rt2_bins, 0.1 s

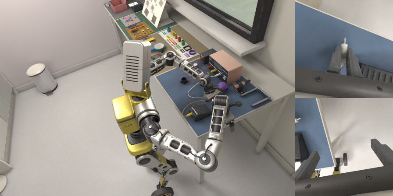R 445 -248 173, 21 3 -98, 13 -99 0, 110. L 526 -59 45, 18 -63 -75, -96 -28 0, 12. Base. Camera 15 -810 1153, 6 68 -73, 95 -27 -18

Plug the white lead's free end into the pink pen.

0 128 128 128 128 128 128 1 130 130 134 128 128 142 255 128 128 128
